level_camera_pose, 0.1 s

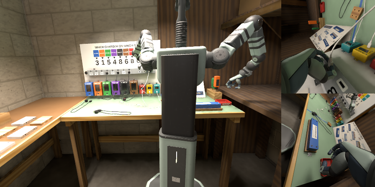R 693 273 1056, 0 100 0, -74 0 68, 14, tips 14 21 90, 14 58 91, 5 37 62, -9 33 55. L 83 162 1512, -3 74 68, -99 -13 10, 7, tips 17 -25 91, 17 -50 92, 6 -38 53, -8 -36 47. Base. Camera 447, -1 25 97, 100 5 0
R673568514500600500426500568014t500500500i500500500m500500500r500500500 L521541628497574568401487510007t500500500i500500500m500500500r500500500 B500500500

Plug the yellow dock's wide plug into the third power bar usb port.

Rt500499500i500499500 L521541628497574568401487510008t500501500i499499500r500501501
